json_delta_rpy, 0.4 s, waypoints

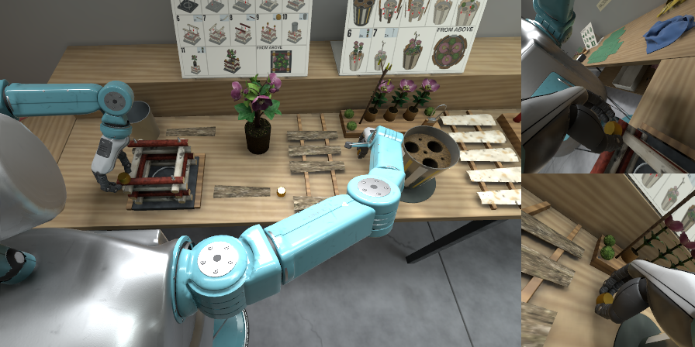R 519 -663 18, 0 0 -100, 94 -34 0, 19, tips 16 29 124, 24 61 125, 7 65 125. L 357 66 164, -1 0 -100, 91 -41 -1, 35, tips 15 -22 124, 24 -71 126, 7 -71 125. Base. Camera -15 -300 787, 51 -1 -86, -3 -100 -1

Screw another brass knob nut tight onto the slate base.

{"right": {"position": {"x": -0.1, "y": -0.1, "z": 1.1}, "rotation": {"roll": 0.0, "pitch": 0.5, "yaw": 0.7}, "grip": 0.04, "thumb": {"thumb_x": 1.0, "thumb_y": 26.0, "thumb_z": -10.0}, "index": {"index_x": -1.9, "index_y": -7.8, "index_z": -2.6}, "middle": {"middle_x": -1.4, "middle_y": -17.4, "middle_z": -8.5}}, "left": {"position": {"x": 0.1, "y": -0.1, "z": 0.3}, "rotation": {"roll": 0.0, "pitch": -0.1, "yaw": 0.1}, "grip": 0.35, "thumb": {"thumb_x": 0.2, "thumb_y": -0.1, "thumb_z": -0.2}, "index": {"index_x": 0.0, "index_y": 0.1, "index_z": 0.0}, "middle": {"middle_x": 0.1, "middle_y": -0.4, "middle_z": 0.1}}, "base": {"forward": 0.3, "left": -0.4, "turn_left": -0.1}}
